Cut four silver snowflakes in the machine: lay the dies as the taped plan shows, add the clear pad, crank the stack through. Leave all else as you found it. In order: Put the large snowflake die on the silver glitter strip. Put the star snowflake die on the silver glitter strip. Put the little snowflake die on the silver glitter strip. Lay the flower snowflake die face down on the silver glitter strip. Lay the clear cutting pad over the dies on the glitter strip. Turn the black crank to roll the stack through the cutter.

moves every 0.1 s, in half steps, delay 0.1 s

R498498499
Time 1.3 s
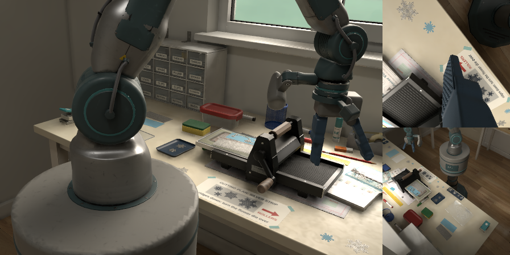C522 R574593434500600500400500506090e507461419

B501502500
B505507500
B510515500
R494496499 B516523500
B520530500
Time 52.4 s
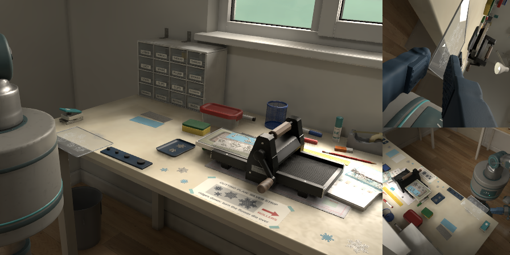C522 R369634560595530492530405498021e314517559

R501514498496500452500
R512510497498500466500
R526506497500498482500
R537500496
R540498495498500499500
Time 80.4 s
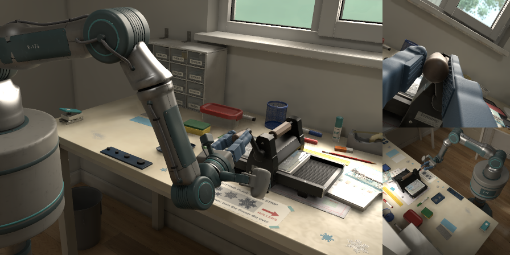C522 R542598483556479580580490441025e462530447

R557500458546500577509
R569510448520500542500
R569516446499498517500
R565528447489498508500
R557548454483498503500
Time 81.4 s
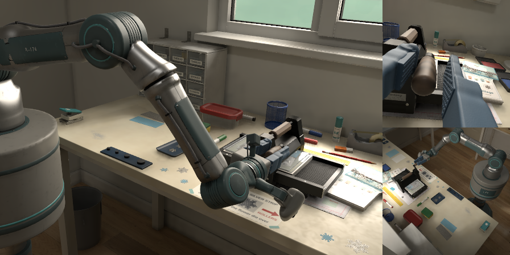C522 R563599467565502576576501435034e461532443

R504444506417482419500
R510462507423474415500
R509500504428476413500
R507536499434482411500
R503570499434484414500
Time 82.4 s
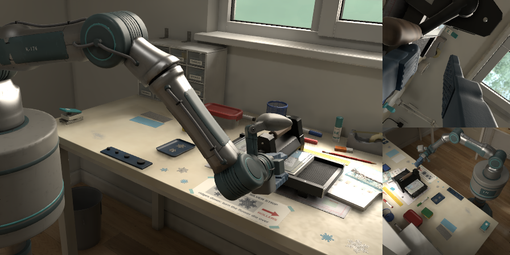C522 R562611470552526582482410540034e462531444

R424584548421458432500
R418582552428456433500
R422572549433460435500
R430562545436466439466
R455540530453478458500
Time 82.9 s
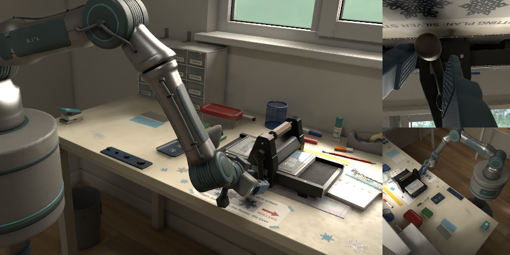C522 R546630480549546574426477563036e461523449

R483520512
R500506500
hold
hold
R482488514532500535500
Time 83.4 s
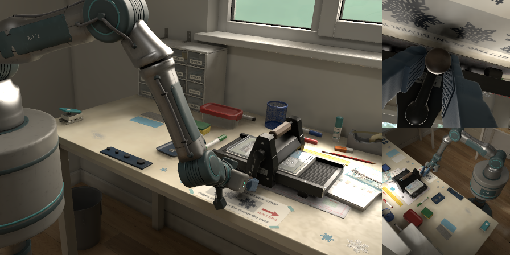C522 R543634482551550570420498560025e461520452

R468478527561502567500
R460464532582504589500
R460454532584506593500
R464446529581508591500
R471440524574508583500
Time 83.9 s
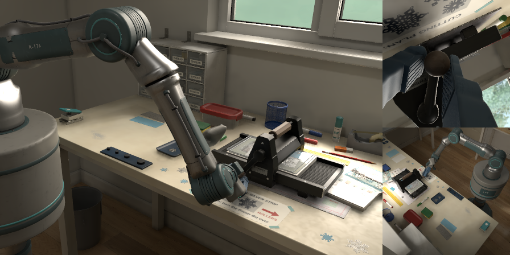C522 R535627487528530591446427541026e463529448

R480436519569510579500
R488432512565512577500
R497432507564512579500
R504432500563512578500
R511434494562512580500
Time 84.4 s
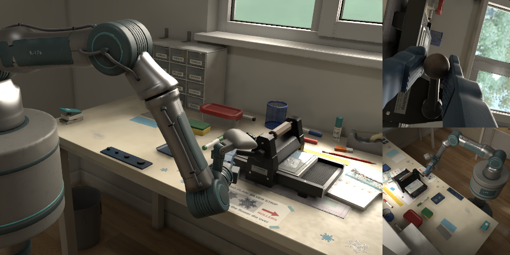C522 R532613490528497596511401494025e464536446

R519438487561512582500
R528444482562512589500
R534452479567512598500
R539462474570510606500
R542470471569506608500
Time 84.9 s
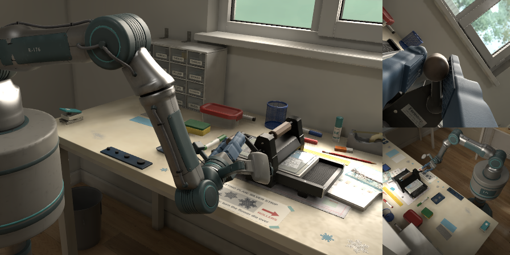C522 R538601485547478586570450449026e463533446

R547480467567504607500
R550490464564502603510
R558500457546502577509
R569508446518500542500
R568516446497500516500
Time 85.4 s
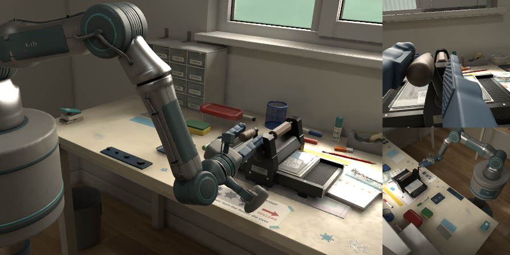C522 R549598477562484576575538447040e462527446

R568532446488500507500
R555552453483498503500
R543554461477498498500
R517506477453508473500
R495450491425516447500
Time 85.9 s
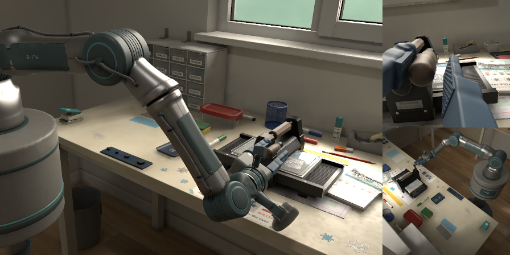C522 R563605467560495580576535445037e463540442

R488416501413510426500
R495418506412494419500
R506444507418482417500
R508460506423476415500
R507500503428478413500
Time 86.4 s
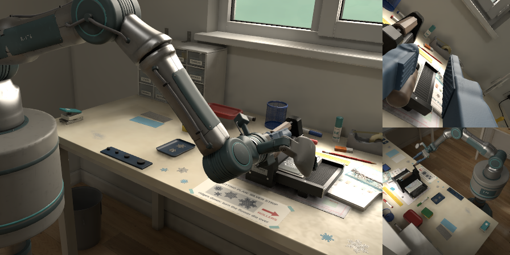C522 R563590467562509578568444453035e458520444

R507538499433482413500
R504570500432482415500
R503584504428480418500
R487592514421476423500
R472598522415472427500
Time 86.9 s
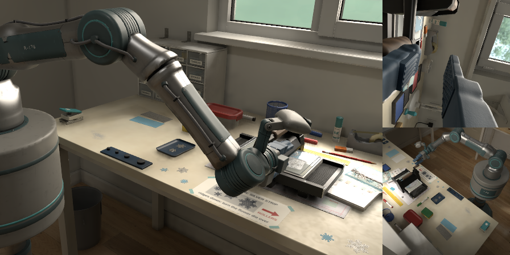C522 R565601468555515582509401512032e461530443

R452600531412466430500
R436600536413462432500
R423590546421458434500
R419582550428456433500
R422572549431460434500
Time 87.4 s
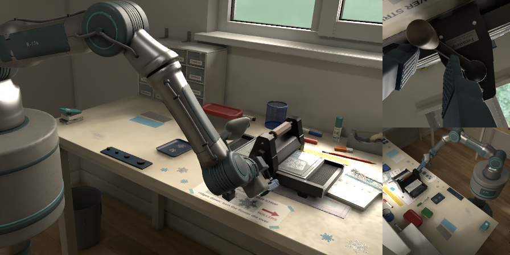C522 R553623476548540578443446562035e462526447

R428562546434468438465
R452542531454480461500
R481524513480490486500
R498506499
hold
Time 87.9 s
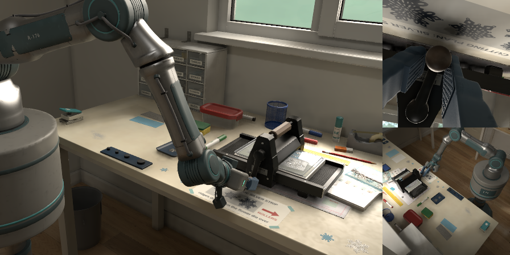C522 R543633483551549570420497560025e461520452

hold
R483494512530500534500
R468482525560502566500
R458468533580504589500
R458456533584506593500
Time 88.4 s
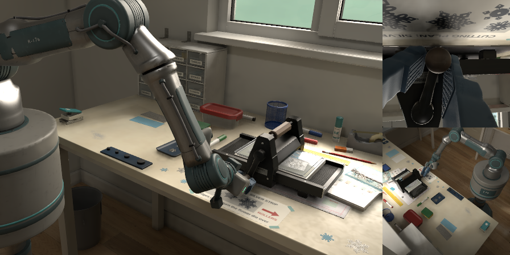C522 R539631485539544581426462556026e462523450

R462448529581508591500
R468440527575510584500
R475434519571510580500
R484432515569510579500
R494430508564512579500
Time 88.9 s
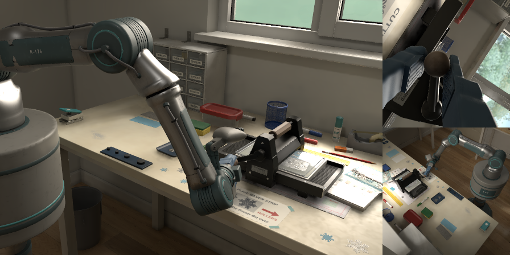C522 R533619490525509596483402514025e464535447

R502430501564512581500
R509432495563512583500
R519436489561512582500
R526442483564512590500
R532450480567510598500
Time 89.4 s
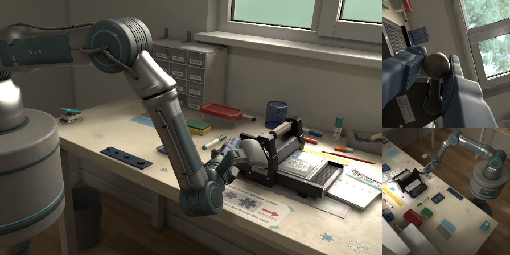C522 R535605488538484591549420465025e463534446

R536462475570508604500
R540470472571506607500
R543480469569504608500
R547490467566502604510
R555500459546500577509
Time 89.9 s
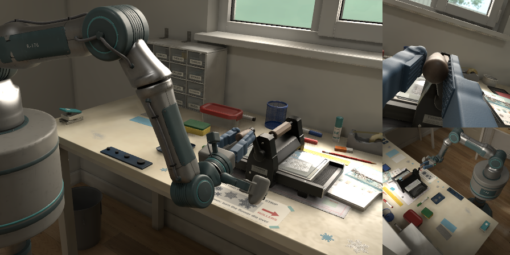C522 R544598481559480578580511442025e462529447

R566510449520500542500
R567518447497498516500
R564532448487498509500
R554546455483498503500
R541546464478498496500
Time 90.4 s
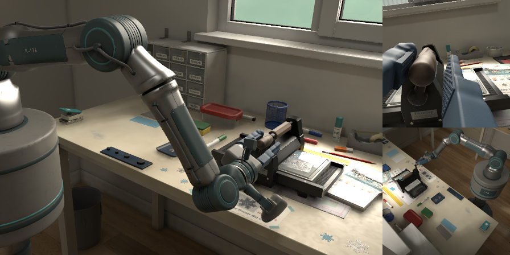C522 R560601470561491578574540447037e462534444

R517506479455506474500
R494450493428514446500
R488414503413510426500
R492418507411494421500
R505444509417482419500
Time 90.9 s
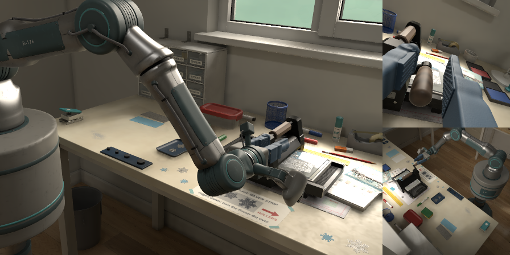C522 R562595467565505576575480437035e460525443

R508462506423476415500
R507500503429476411500
R507538499434482411500
R504570500432482415500
R503582504427480419500
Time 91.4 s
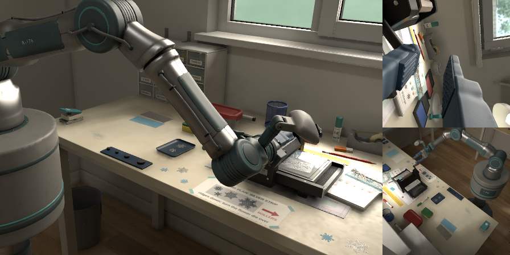C522 R565593467558510581536408486033e459524444

R487590514421476423500
R470598521417472428500
R452600531413466430500
R437600535413462432500
R423592546419458433500
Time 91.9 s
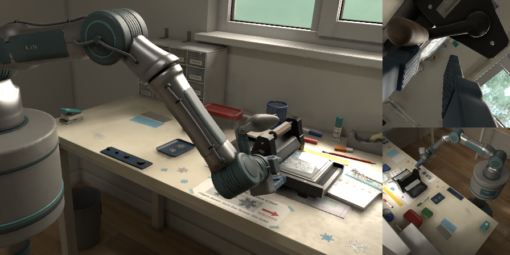C522 R559615472550530581468420550031e462530445

R419586550428456433500
R422574547431460434500
R429562544434468438466
R453540529453478460500
R481522513
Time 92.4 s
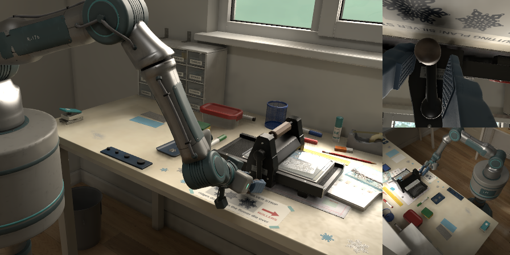C522 R543632482551548571422493562036e461521451

R500506500
R499502497501500503500
hold
hold
R482492514530502534500
R468480527561502567500
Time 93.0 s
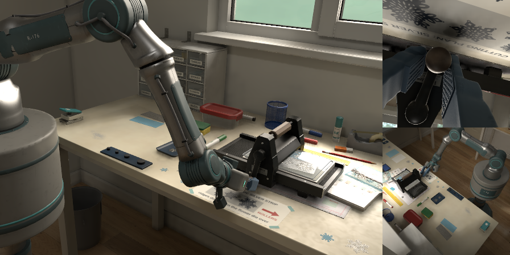C522 R543633482551550570420498560025e461520452

R458466533582504589500
R460456532584506593500
R465446528581508591500
R471440524574510583500
R478436518569510579500
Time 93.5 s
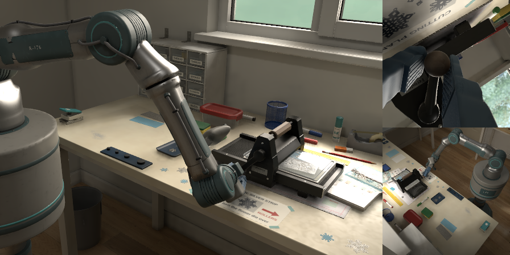C522 R535626488527527593452421537026e463532448

R488434512565512577500
R496432505563512578500
R504434500562512580500
R511436494560512579500
R519440489559512581500
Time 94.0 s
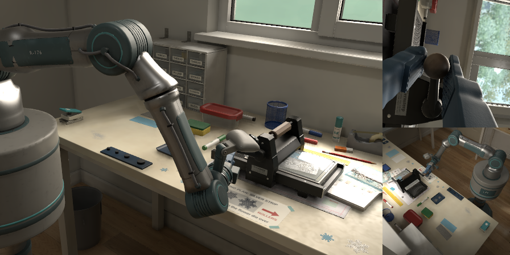C522 R532611490529494596518402488025e464536446

R526446481562512589500
R533452478567510598500
R536464475568510605500
R540474472569506608500
R543484469569504608500
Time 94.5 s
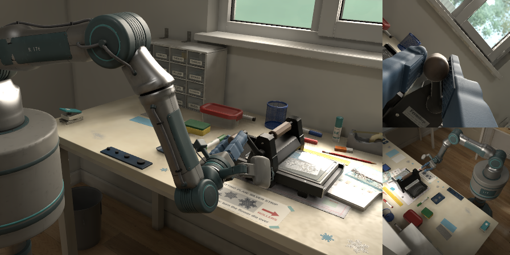C522 R539600485549478584574459446025e463531447

R544492468566502604510
R555504459545500579509
R565512451517498543500
R567518447497498516500
R561528451488498507500
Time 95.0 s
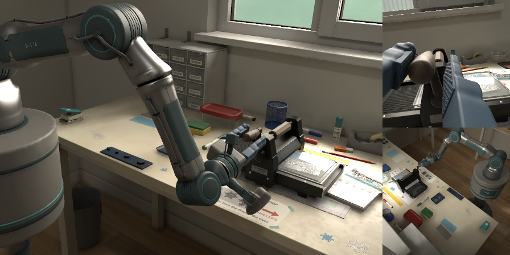C522 R552598476563485577575540447039e462529445

R551542458483498503500
R540544466478498496500
R517502482456506472500
R493444497430514447500
R486410507415508427500
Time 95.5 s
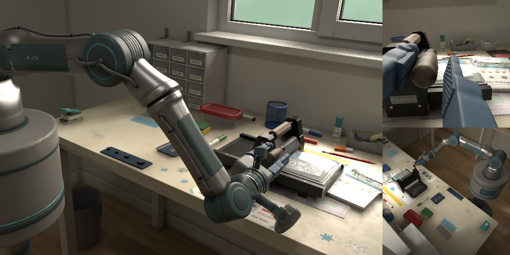C522 R564606466562498579576527441035e462539442

R493420510413492421500
R507446508417480419500
R510462507423476415500
R507500503428478413500
R507538499434482411500
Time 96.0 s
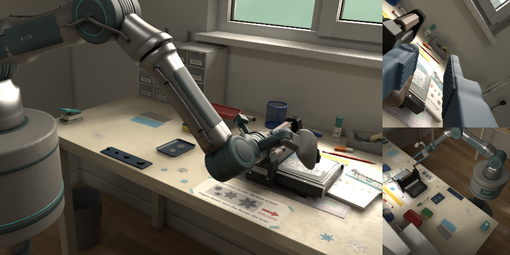C522 R564589467560510579564436459035e458520444

R504568500434482416500
R500578504428480418500
R487582514421476423500
R470588521417470428500
R452590532413466432500
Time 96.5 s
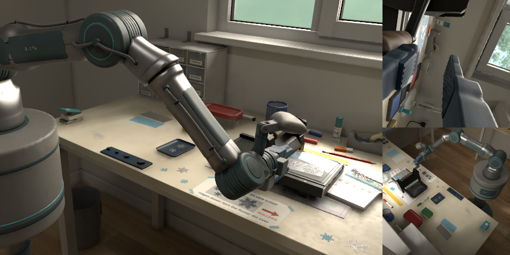C522 R564604468555517582502402519034e461531443

R436590543414460433500
R426580549421458432500
R425574551429456431500
R429564548433460431500
R437554541435466436466
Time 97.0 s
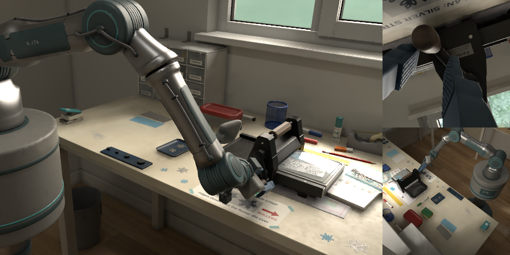C522 R550626478548542577439453563035e462525448

R460534523454478456500
R491512505478488481500
R507500494
hold
hold
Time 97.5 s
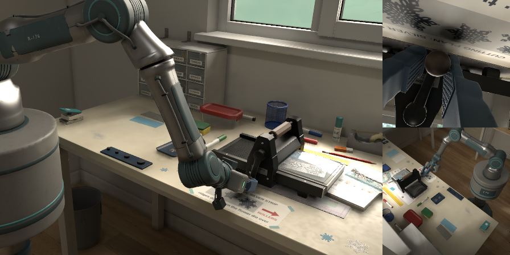C522 R542634483550550571420497559025e462521452

R489486510529502532500
R474474523560504566500
R467460529580506589500
R468452527584508593510
R470438526587516587509
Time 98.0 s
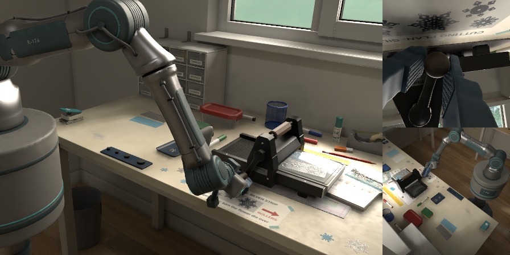C522 R537631486535541584430452553025e462526450

R472424522584524579500
R472420518574530568500
R477418511559530557500
R483420508540528541500
R489422504526524525509
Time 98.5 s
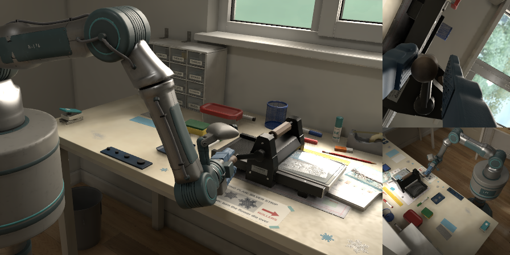C522 R531615491538505592487401511035e462528447

R494414513523524507500
R500400524527526490500
R518394513519528489500
R541396484506526496500
R562414452496520505500
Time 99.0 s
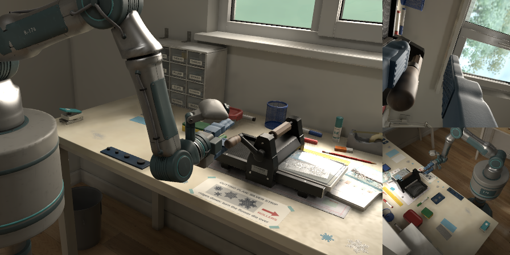C522 R531593494558489581494401491045e458512453

R576440436489516508500
R584474429487510509500
R590504425487506509500
R597534422487504509500
R600560419487502509500
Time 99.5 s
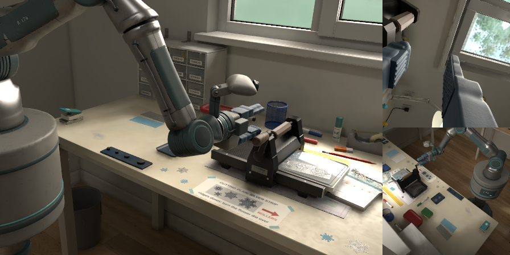C522 R550580480567498574500400498044e453504451

R579582436488500507500
R550598459488498507500
R516606485487496509500
R495608502487494509500
R471604519489488508500
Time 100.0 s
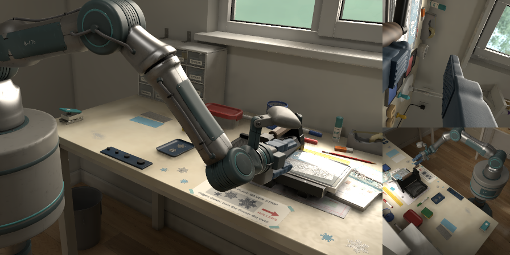C522 R567600467565511575507401508044e461527444

R453596535491484509500
R433578548495478506500
R419556559501476503500
R404528568509474495500
R395502577518476491500
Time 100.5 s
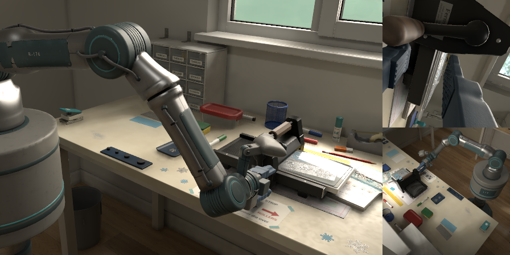C522 R555622475553518583510402515044e463537444

R393470582521482488500
R398444580524490487500
R422416563525502485500
R449398542525510485500
R482388520519518489500
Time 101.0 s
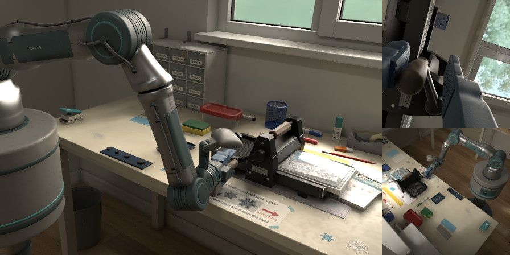C522 R531614493545498589499400498045e463529449

R505384503512524493500
R531386481505526498500
R548392463499524502500
R567414447493520506500
R576440436489516508500
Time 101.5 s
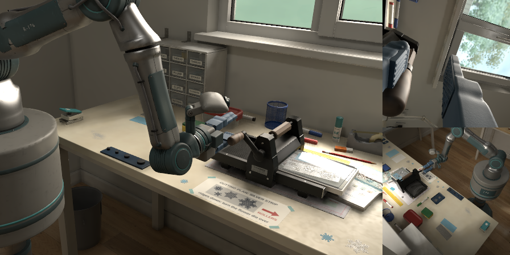C522 R533587493561488578493401490045e456508454

R586474430486512511500
R590502425486508511500
R597534422487504509500
R600558419488502507500
R580580434489500508500
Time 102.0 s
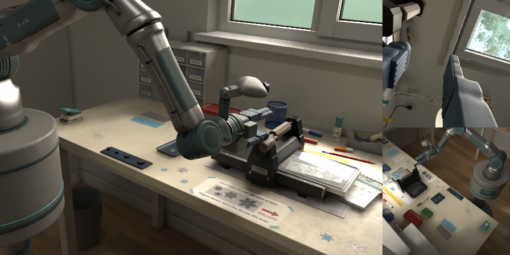C522 R555582477567501574501400501044e455508450

R551596458489500508500
R517606484489496510500
R495610502487494509500
R470604521489488508500
R452596537491484509500
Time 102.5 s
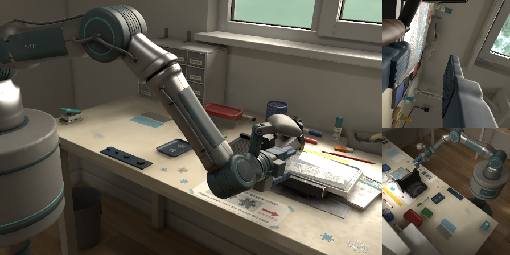C522 R567606467564513576508401510044e461530444

R433576548495478506500
R423556555499476502500
R440532543503480499500
R470512521
hold
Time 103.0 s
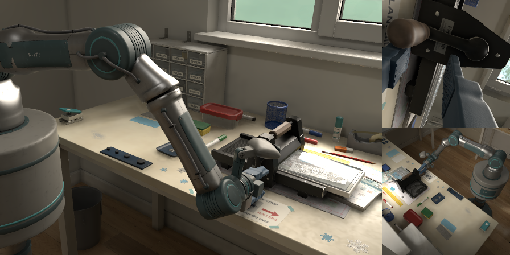C522 R552624477551517585509401515044e463538445

hold
hold
hold
R498496504
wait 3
R491496491
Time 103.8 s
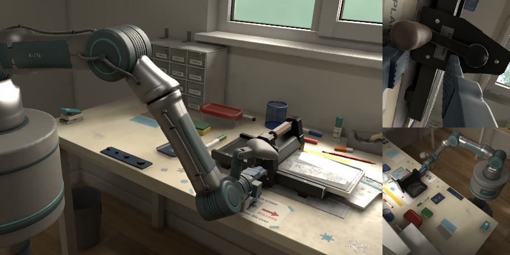C522 R552624478549517585509401514045e463538445

R481496480
R468494460
R458492449
R455478446
R458460449500500500506
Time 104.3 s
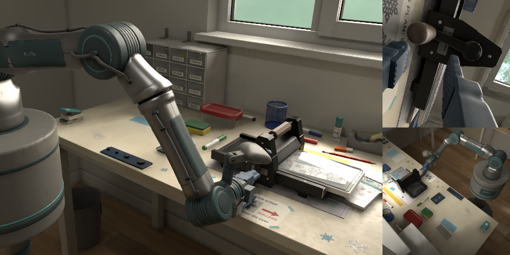C522 R546623469550517585509401514045e461536440

R465430461499502502500
R469406472496504503532
R469388486492508503500
R469390496489512504532
R471410504491512505500
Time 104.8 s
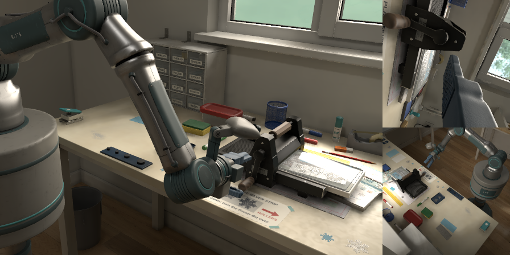C522 R537603461553521582512402517081e453517436

R480436506493510506500
R489466504
R496486503497502501500
R497498501
hold
